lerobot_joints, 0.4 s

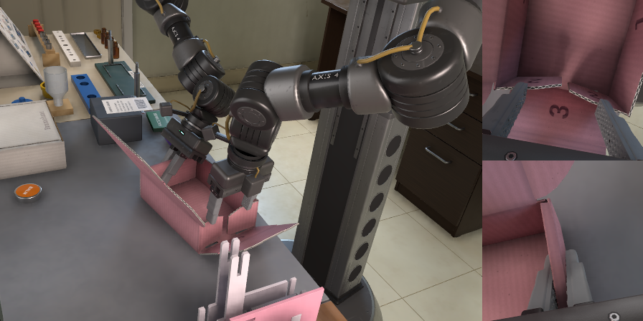R joints 37 21 -103 91 13 -71 90, 448 -103 35, 60 -3 -80, -2 -100 2, 9. L joints 58 22 -97 89 -58 -25 57, 434 107 77, 1 -18 -98, -100 2 -2, 75. Torso joints 898. Base. Camera 962 666 668, -59 -61 -53, -76 65 10
{"right_j1.pos": 37.1, "right_j2.pos": 21.5, "right_j3.pos": -102.8, "right_j4.pos": 91.1, "right_j5.pos": 13.0, "right_j6.pos": -71.4, "right_j7.pos": 90.1, "right_grip.pos": 8, "left_j1.pos": 57.7, "left_j2.pos": 22.0, "left_j3.pos": -97.3, "left_j4.pos": 88.8, "left_j5.pos": -58.2, "left_j6.pos": -24.9, "left_j7.pos": 57.0, "left_grip.pos": 68, "t1.pos": 898.2, "forward.pos": 0.0, "left.pos": 0.0, "turn_left.pos": 0.0}

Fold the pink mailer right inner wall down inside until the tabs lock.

{"right_j1.pos": 36.2, "right_j2.pos": 20.2, "right_j3.pos": -101.7, "right_j4.pos": 88.6, "right_j5.pos": 12.1, "right_j6.pos": -72.8, "right_j7.pos": 90.1, "right_grip.pos": 8, "left_j1.pos": 57.1, "left_j2.pos": 21.7, "left_j3.pos": -97.7, "left_j4.pos": 87.9, "left_j5.pos": -57.3, "left_j6.pos": -25.4, "left_j7.pos": 56.3, "left_grip.pos": 69, "t1.pos": 897.2, "forward.pos": -0.1, "left.pos": 0.0, "turn_left.pos": 0.0}
